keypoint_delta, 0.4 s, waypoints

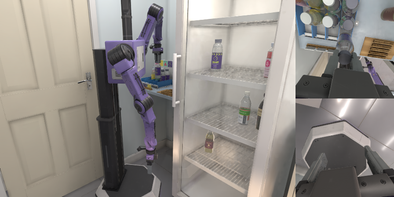R 5 872 1130, 0 100 0, -18 0 -98, 94. L 87 201 1724, 1 100 0, 62 0 -78, 30. Base. Camera 1341, -1 30 95, 100 2 0

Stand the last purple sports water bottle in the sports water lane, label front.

R500500500500500500500500500 L499519499494501509507501493 B500500500
